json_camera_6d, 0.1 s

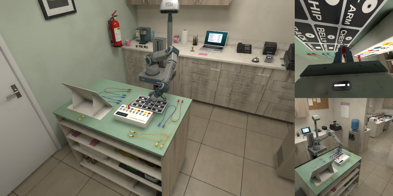R -6 40 1535, -64 56 52, -14 58 -80, 12. Base. Camera 996, -6 -81 -58
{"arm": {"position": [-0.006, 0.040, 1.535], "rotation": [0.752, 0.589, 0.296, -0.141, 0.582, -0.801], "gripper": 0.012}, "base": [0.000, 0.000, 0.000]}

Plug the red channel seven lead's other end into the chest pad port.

{"arm": {"position": [-0.001, 0.051, 1.520], "rotation": [0.746, 0.595, 0.299, -0.141, 0.580, -0.803], "gripper": 0.000}, "base": [0.000, 0.000, 0.000]}
